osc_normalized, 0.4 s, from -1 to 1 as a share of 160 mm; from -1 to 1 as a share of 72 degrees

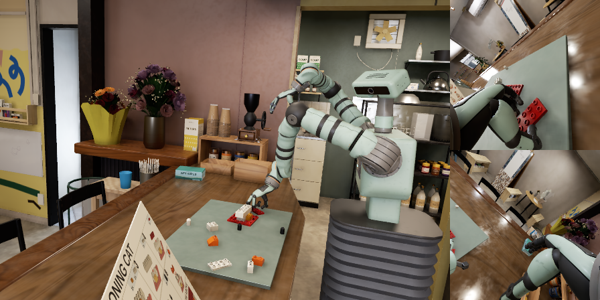R 421 -106 420, 0 0 -100, 100 0 0, 81, tips 13 -10 103, 18 89 104, 3 90 105. L 462 92 20, 2 3 -100, -66 -75 -4, 28, tips 13 -11 90, 13 -67 91, 5 -36 63. Base. Camera 216 1400 526, 29 -94 -19, -95 -31 6

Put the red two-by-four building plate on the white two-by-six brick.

[0.000, 0.000, 0.000, 0.000, 0.000, 0.000, -1.00, 0.000, 0.000, 0.000, 0.000, 0.000, 0.000, 0.000, 0.000, 0.000, 0.000, 0.002, -0.047, 0.000, 0.000, 0.000, 0.32, 0.000, 0.000, 0.000, 0.000, 0.000, 0.000, 0.000, 0.000, 0.000, 0.000, 0.000, 0.000]
